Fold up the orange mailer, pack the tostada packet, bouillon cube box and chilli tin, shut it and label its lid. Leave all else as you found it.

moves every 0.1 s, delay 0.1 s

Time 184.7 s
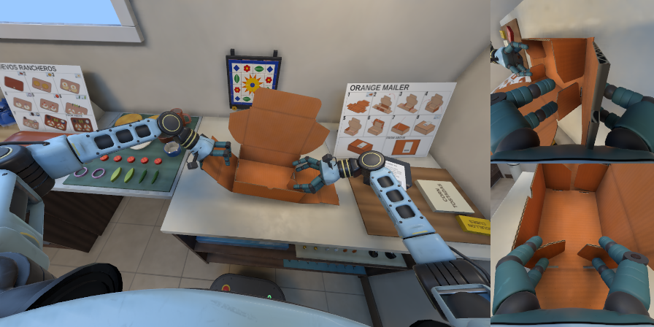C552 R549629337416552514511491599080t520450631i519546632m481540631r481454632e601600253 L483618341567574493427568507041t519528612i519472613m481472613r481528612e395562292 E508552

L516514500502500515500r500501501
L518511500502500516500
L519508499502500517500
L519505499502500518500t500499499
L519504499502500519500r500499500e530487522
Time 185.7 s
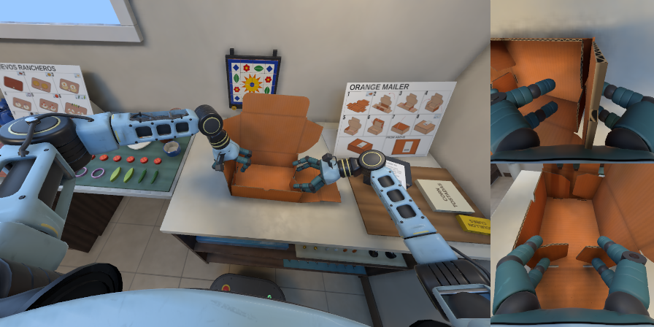C552 R549629337416553515512491599078t521450631i519544632m481539630r481455632e601600253 L493623340531595497405531510041t519529613i519472613m481472613r481529613e411556305 E508552

L502502501500500502500r500499499
L502502501
hold
hold
hold
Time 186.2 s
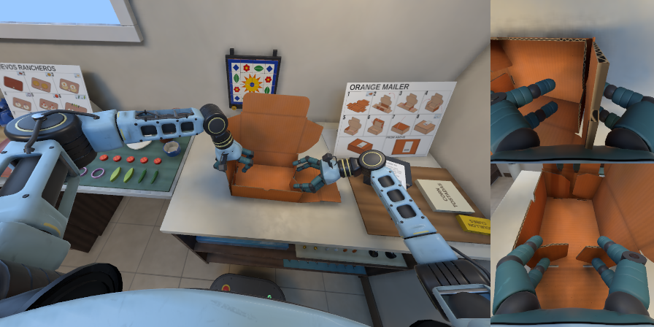C552 R549629337416552515512491599078t521450631i519544632m481539630r481455632e601600253 L493623340527596497404527509041t519528613i519472613m481472613r481528613e413555306 E508552

L495496502499500492500
L488490503498500484500
L480483503497500475500
L476478504497500470500
L474474504497500467500
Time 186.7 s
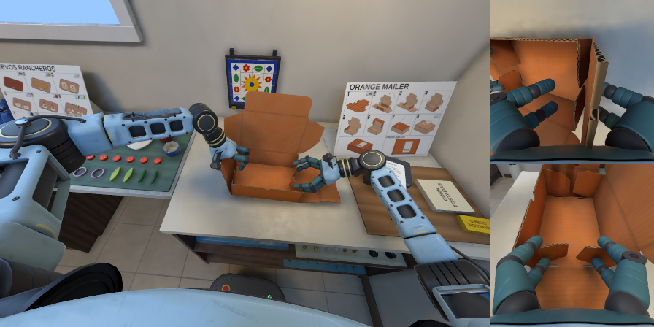C552 R549629337416552515512491599078t520450631i519544632m481539630r481455632e601600253 L490620340540592496409540509041t519528613i519472613m481472613r481528612e406557302 E508552

L476473504497500466500
L484473504497500469500
L493474503498500473500r500501500e483506481
L506479502498499478500
L517484501498499483500
